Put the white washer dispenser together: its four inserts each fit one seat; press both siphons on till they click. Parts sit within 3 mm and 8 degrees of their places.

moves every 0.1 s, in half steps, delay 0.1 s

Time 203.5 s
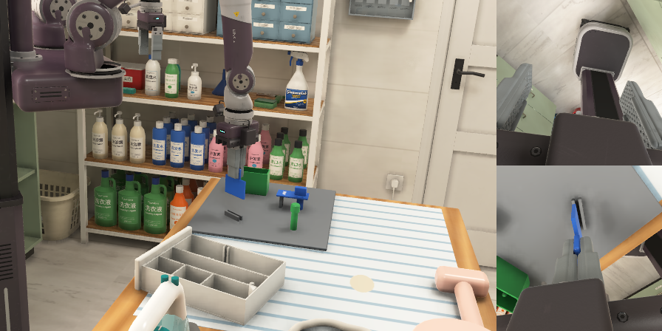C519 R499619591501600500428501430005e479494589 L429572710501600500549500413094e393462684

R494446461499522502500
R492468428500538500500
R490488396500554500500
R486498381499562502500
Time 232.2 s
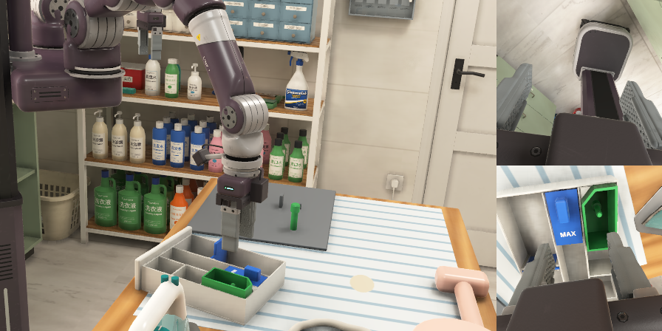C519 R502618498501600499462499408058e468511531 L429572710501600500549500413094e393462684

R541502622502468501500
R540504624502468501500
R541504622502468501500
R541504622502468501503
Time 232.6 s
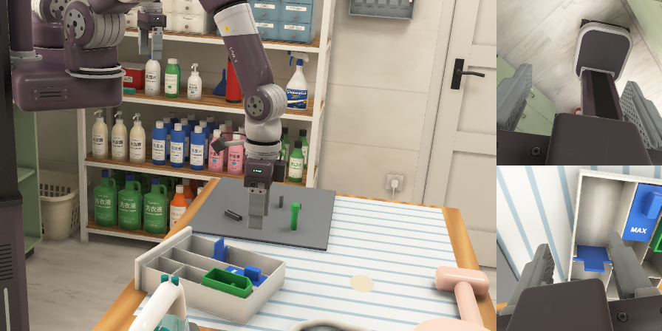C519 R512619525500600499485499401058e476506545 L429572710501600500549500413094e393462684

R541504622502468501500
R541506622502466501500
R540506624502466501500
R539504620502468499500
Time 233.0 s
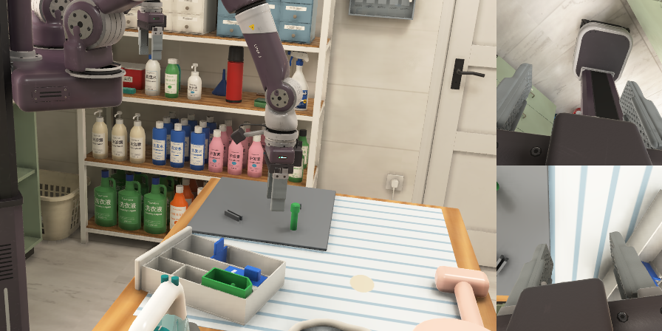C519 R522620552500600499510499401061e484505562 L429572710501600500549500413094e393462684

R535502604502472499500
R529502586502478499503
R521502563502484499500
R512502542502488501500
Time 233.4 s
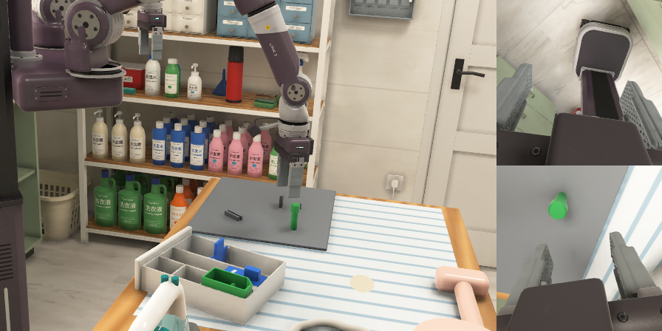C519 R529621573500600499529499404064e488507576 L429572710501600500549500413094e393462684

R505500520
hold
R498498499501500498500
hold
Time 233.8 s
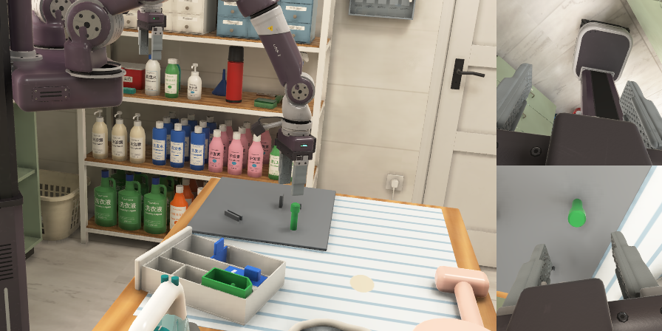C519 R531622577500600500533500406064e489509580 L429572710501600500549500413094e393462684

hold
hold
R505512503
R514526508
R517532506
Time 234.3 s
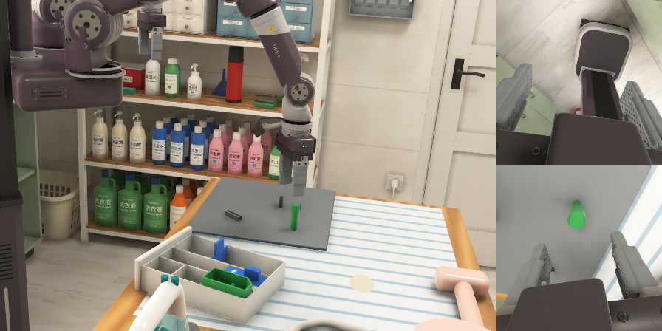C519 R531623577500600500533500406064e490510580 L429572710501600500549500413094e393462684

R511534505
R503532503
R500530500
R498526499
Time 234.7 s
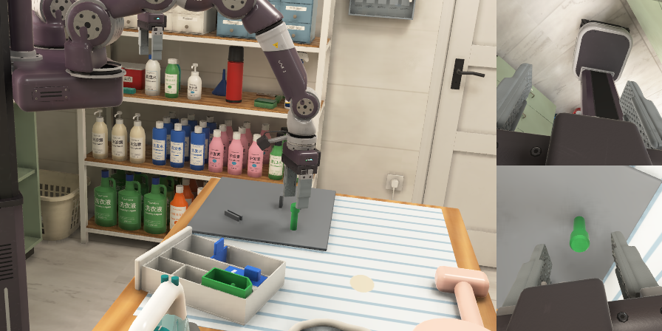C519 R534631578500600500533500405064e493518581 L429572710501600500549500413094e393462684

R498522501
R498512501
hold
hold
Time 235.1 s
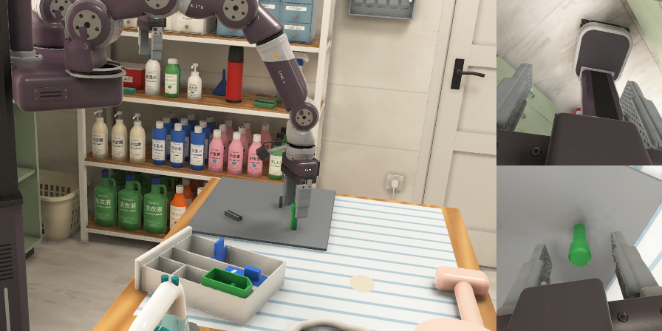C519 R534636578500600500533500406064e493523581 L429572710501600500549500413094e393462684

hold
hold
R498498499500500500460
R498498499500500500460
R498498499500500500460
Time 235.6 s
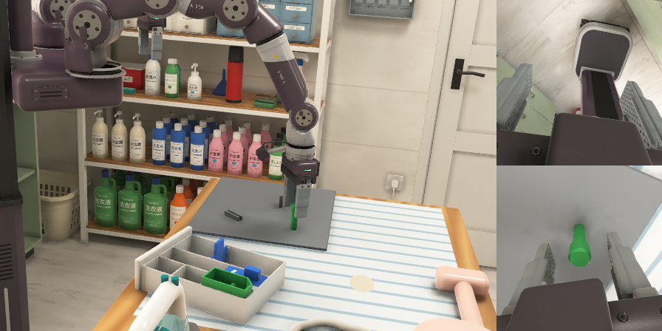C519 R534636578500600500533500406041e493523580 L429572710501600500549500413094e393462684

R498498501500500500474
hold
hold
R498494499
R498480499
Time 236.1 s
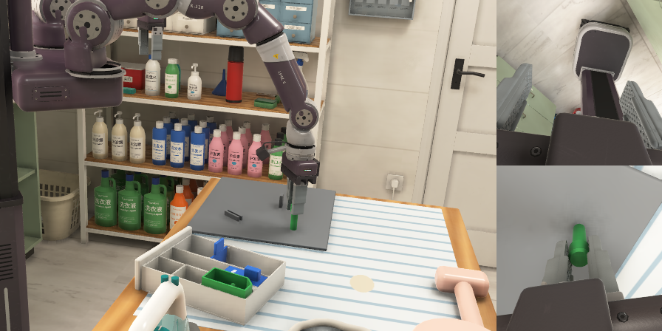C519 R534636578500600500533500406020e493523581 L429572710501600500549500413094e393462684

R498462499
R498440501
R498422499
R495416497
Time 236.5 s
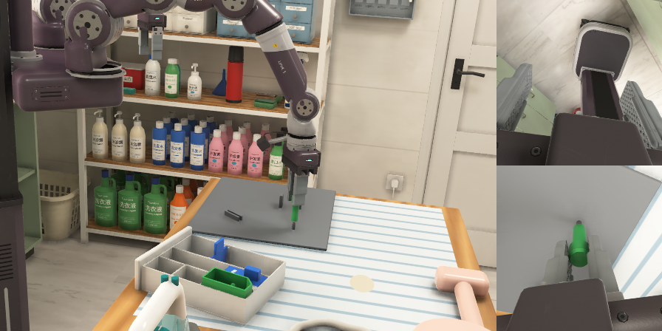C519 R535628578500600500533500405020e492516581 L429572710501600500549500413094e393462684

R492418490
R486436467499502502500
R478458443499506502500
R466480415500510500500
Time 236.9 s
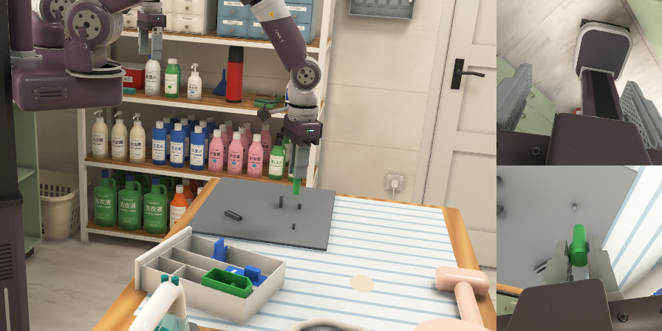C519 R533612575500600500532500405020e487503579 L429572711501600500549500413094e393462684

R458494392500510500500
R455498381500510500500
R453500380498512501500
R452500384498512501500
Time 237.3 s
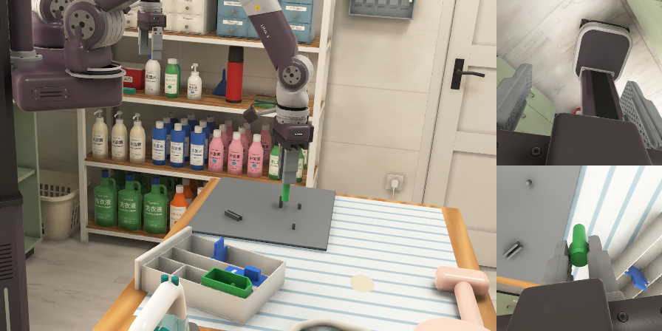C519 R525609553500600501525501403020e482499565 L429572710501600500549500413094e393462684

R454500385498510499500
R454500383498510499500
R454500383498512501500
R453500380498512501500
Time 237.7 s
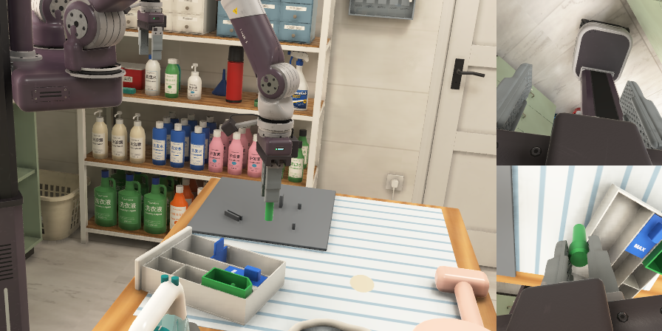C519 R515610527500600501517501401020e476500550 L429572710501600500549500413094e393462684

R452500382498512499500
R455500387498510499500
R459500396498510499500
R467510421498508501500
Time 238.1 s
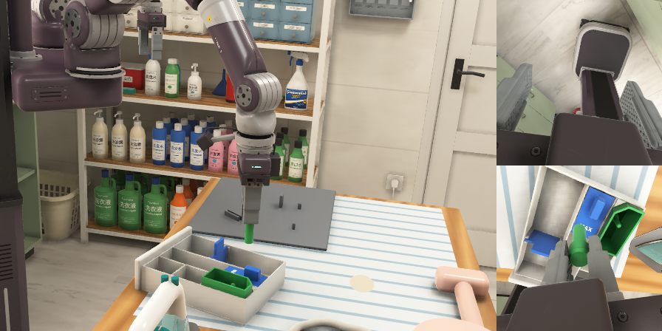C519 R505610501500600501508501400020e468505535 L429572710501600500549500413094e393462684

R478520449496504501500
R490524475496502499500
R498526493
R499516502
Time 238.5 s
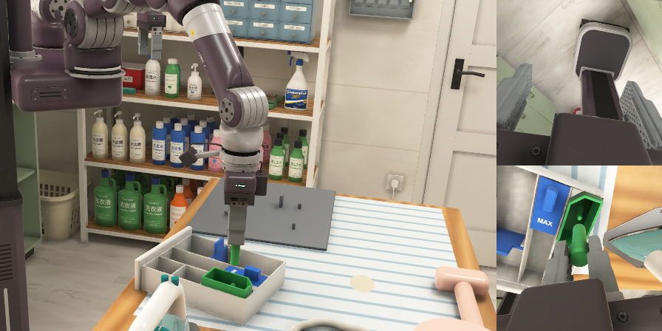C519 R500614488500600500504500400020e465512528 L429572710501600500549500413094e393462684

hold
R498498501
hold
R498500501500500500504
R498510501
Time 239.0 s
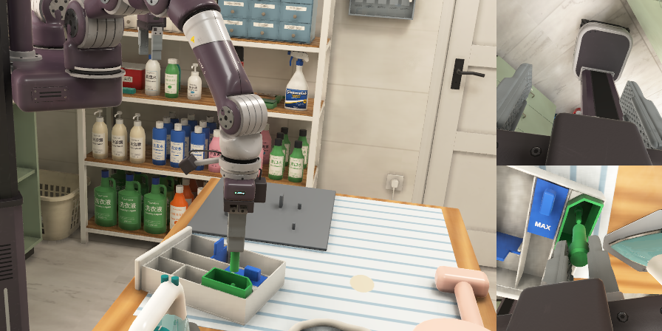C519 R500617488500600500504500400020e466514528 L429572710501600500549500413094e393462684

R498522501
R498528501
R498528501
R498526501
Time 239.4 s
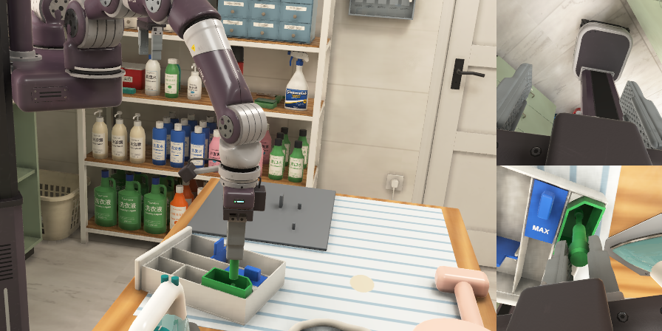C519 R500621488499600500504500400020e466517527 L429572710501600500549500413094e393462684

R498526501
R498526501
R498526501
R498522501
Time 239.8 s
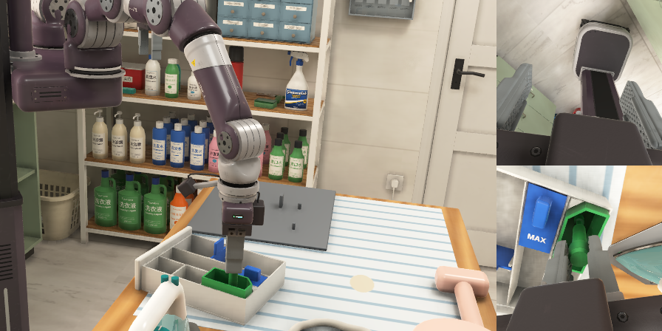C519 R500628488499600500504500400020e467523526 L429572710501600500549500413094e393462684

R498516501
R498512501
R498512501
hold
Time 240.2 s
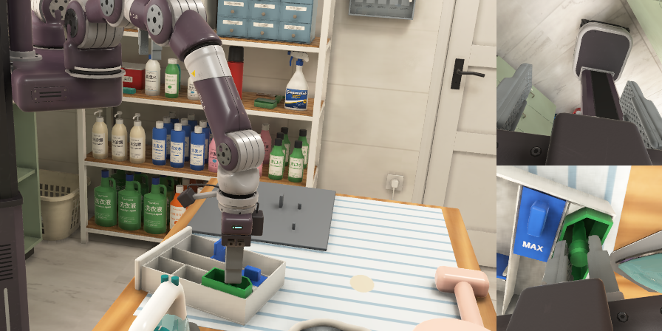C519 R500632488500600500504500400020e467526526 L429572710501600500549500413094e393462684

hold
R498510501
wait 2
R498504501
R498500501
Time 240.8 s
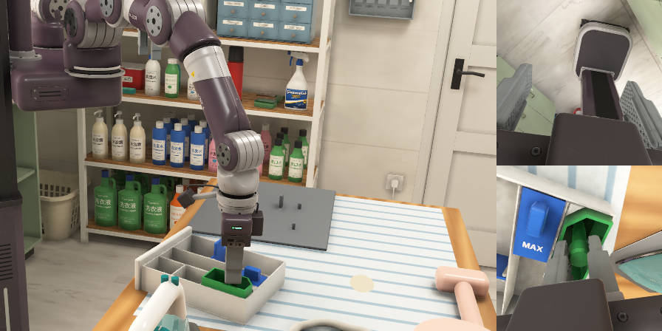C519 R500632488500600500504500400020e467527526 L429572710501600500549500413094e393462684

R498494501
R498488501
hold
hold
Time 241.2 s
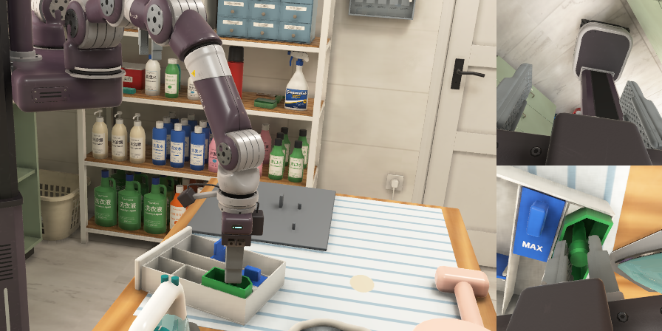C519 R500631488500600500504500400020e467525526 L429572710501600500549500413094e393462684

hold
hold
R498500501500500500490
R498504501
